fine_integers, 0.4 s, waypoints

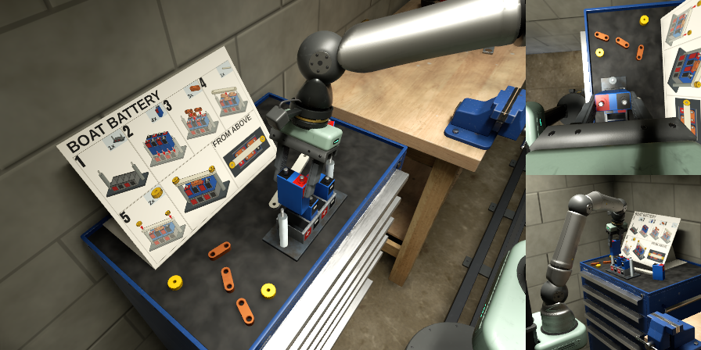R 523 252 1124, 0 34 -94, 100 2 1, 56. Camera 269 608 1603, 47 -51 -72, -78 -63 -7
52349,25175,112402,-20198,-20545,-3571,5574

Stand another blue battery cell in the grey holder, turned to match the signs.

52323,24912,108803,-20280,-20493,-3532,4537
